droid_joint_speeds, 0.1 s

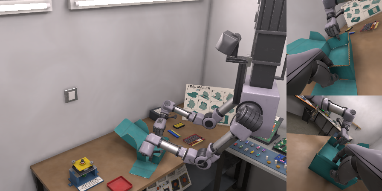R joints 32 0 77 49 -99 -73, 561 -118 57, 1 21 -98, 8 98 21, 0, tips 15 38 122, 22 60 124, 5 45 63, -12 43 56, -28 40 51. L joints 28 -3 78 42 -89 -56, 560 98 31, -7 -22 -97, -42 89 -17, 0, tips 13 -40 123, 21 -48 125, 5 -45 63, -12 -43 56, -28 -40 51. Torso joints 539. Base. Camera 149 1513 1119, 29 -87 -40, -95 -32 2

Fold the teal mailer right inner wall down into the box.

[-0.07, 0.28, -0.14, 0.81, 0.26, -0.12, 0.99, 0.000, 0.000, 0.000, 0.000, 0.000, 0.000, 0.000, 0.000, 0.000, 0.000, 0.000, 0.000, 0.000, 0.000, 0.000, 0.00, 0.00, 0.01, 0.00, 0.00, 0.00, 1.00, 0.000, 0.000, 0.000, 0.000, 0.000, 0.000, 0.000, 0.000, 0.000, 0.000, 0.000, 0.000, 0.000, 0.000, 0.000, -0.001, 0.000, 0.000, 0.00]
